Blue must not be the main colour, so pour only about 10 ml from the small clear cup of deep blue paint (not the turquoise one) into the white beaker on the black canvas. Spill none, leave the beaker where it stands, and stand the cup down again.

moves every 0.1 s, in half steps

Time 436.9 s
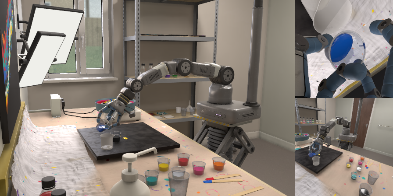C510 R452587566441575469430434474043t500472623i550500623m500529625r517500579e544525615

R500498493526466515500
R502498494523468513500
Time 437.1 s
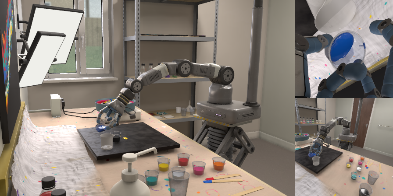C510 R452587565441574469438433459043t500472623i550500623m500529625r517500579e544526615

R501498496521472512500
R501500496518476510500
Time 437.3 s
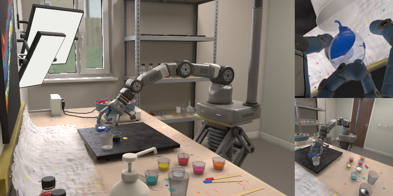C510 R452587565441574468446435447043t500472623i550500623m500529625r517500579e543527615

R501500496514480507500
R501498498511486505500
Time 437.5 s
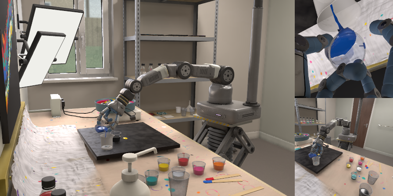C510 R452587564442575468451436440043t500472623i550500623m500529625r517500579e543529614

R503496499507492505500
hold
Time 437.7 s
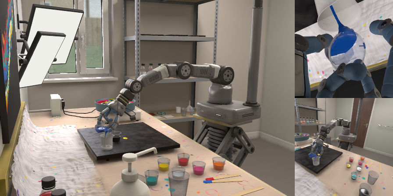C510 R452587564441575468453437438043t500472623i550500623m500529625r517500579e543529614

R501496503500498500500
R501496503
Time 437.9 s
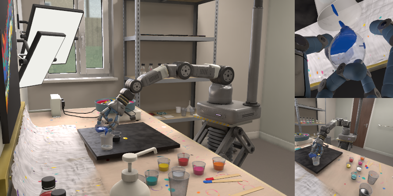C510 R452587564442575468454437438043t500472623i550500623m500529625r517500579e543529614

hold
hold
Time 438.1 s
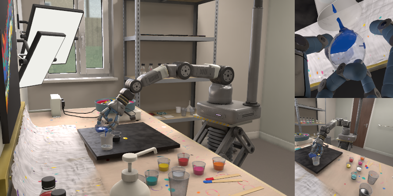C510 R452587564442575468454437438043t500472623i550500623m500529625r517500579e543529614

hold
hold
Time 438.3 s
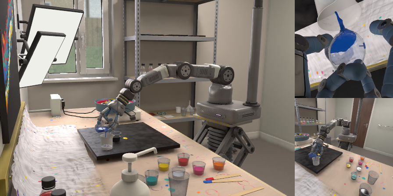C510 R452587564442575468454437438043t500472623i550500623m500529625r517500579e543529614

hold
hold
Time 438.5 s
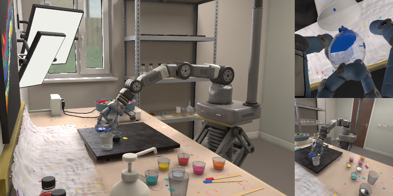C510 R452587564442575468454437438043t500472623i550500623m500529625r517500579e543529614

hold
hold
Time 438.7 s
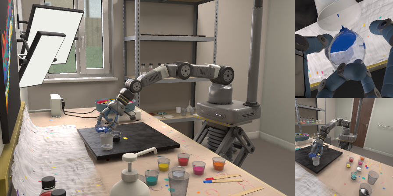C510 R452587564442575468454437438043t500472623i550500623m500529625r517500579e543529614

hold
hold
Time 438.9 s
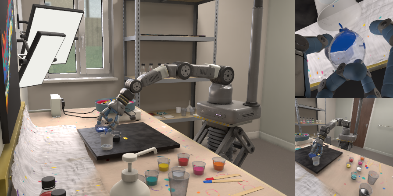C510 R452587564442575468454437438043t500472623i550500623m500529625r517500579e543529614

hold
hold
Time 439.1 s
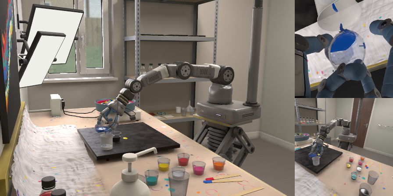C510 R452587564442575468454437438043t500472623i550500623m500529625r517500579e543529614

hold
hold
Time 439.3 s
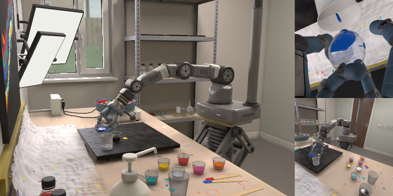C510 R452587564442575468454437438043t500472623i550500623m500529625r517500579e543529614

hold
hold
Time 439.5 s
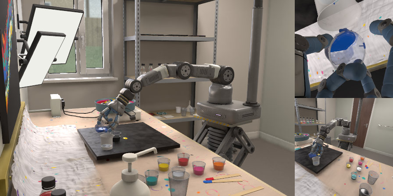C510 R452587564442575468454437438043t500472623i550500623m500529625r517500579e543529614

hold
hold
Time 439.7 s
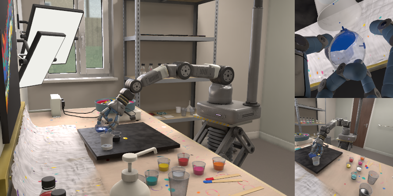C510 R452587564442575468454437438043t500472623i550500623m500529625r517500579e543529614

hold
hold
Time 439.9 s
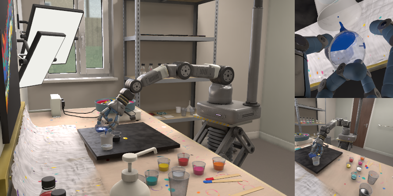C510 R452587564442575468454437438043t500472623i550500623m500529625r517500579e543529614

hold
hold
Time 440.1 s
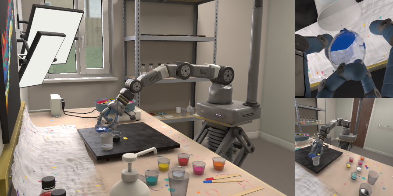C510 R452587564442575468454437438043t500472623i550500623m500529625r517500579e543529614

hold
hold
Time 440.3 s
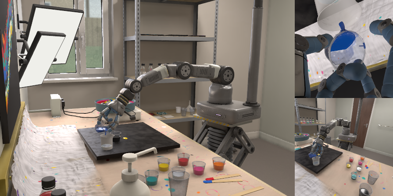C510 R452587564442575468454437438043t500472623i550500623m500529625r517500579e543529614

R502498504497506498500
R501498506491512496500
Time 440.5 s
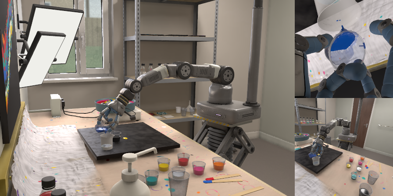C510 R452587564442575468451436440043t500472623i550500623m500529625r517500579e543529614

R502496508484522491500
R502494511475532487500
